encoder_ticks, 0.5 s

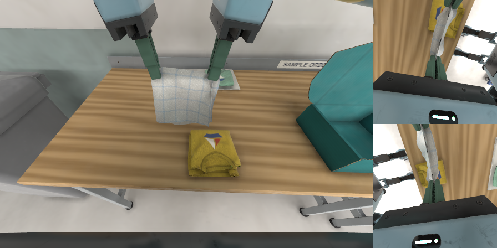R joints 143 22 -73 93 112 -104 -12, 468 -55 270, 0 13 -99, 100 0 0, 3. L joints 156 25 -91 93 124 -93 -19, 471 62 271, -2 -16 -99, -100 -1 2, 3. Torso joints 305. Base. Head 0 50. Camera 223 0 401, 64 0 -77, 0 -100 0
3675,2300,1213,3107,3323,861,1912,3,3817,2336,1015,3103,3454,993,1837,3,305,0,0,2048,2048,2616

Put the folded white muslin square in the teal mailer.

3676,2301,1213,3107,3324,860,1913,5,3818,2336,1015,3103,3454,992,1837,2,305,-1,-60,2046,2048,2616
